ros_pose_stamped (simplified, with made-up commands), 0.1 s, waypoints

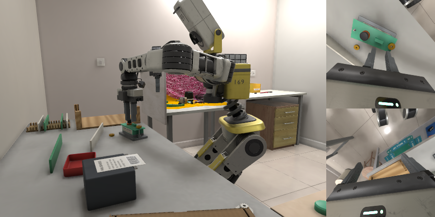R 309 -171 915, 0 0 -100, 0 100 0, 110. L 415 219 831, 1 0 -100, -72 70 0, 28. Base. Camera 284 1124 1022, 0 -99 -17, -100 1 -2
right_pose: {position: {x: 0.3093, y: -0.1713, z: 0.9147}, orientation: {x: 0.000, y: -1.000, z: 0.000, w: 0.000}}
right_gripper: {position: 0.1100}
left_pose: {position: {x: 0.4155, y: 0.2191, z: 0.8312}, orientation: {x: -0.389, y: 0.921, z: -0.002, w: 0.002}}
left_gripper: {position: 0.0279}
base: {forward: 0.0000, left: 0.0000, turn_left: 0.000}

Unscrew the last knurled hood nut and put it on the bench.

right_pose: {position: {x: 0.3101, y: -0.1709, z: 0.9152}, orientation: {x: 0.000, y: -1.000, z: 0.000, w: 0.000}}
left_pose: {position: {x: 0.3888, y: 0.2316, z: 0.8313}, orientation: {x: -0.198, y: 0.980, z: -0.001, w: -0.002}}
base: {forward: 0.0006, left: 0.0001, turn_left: 0.000}
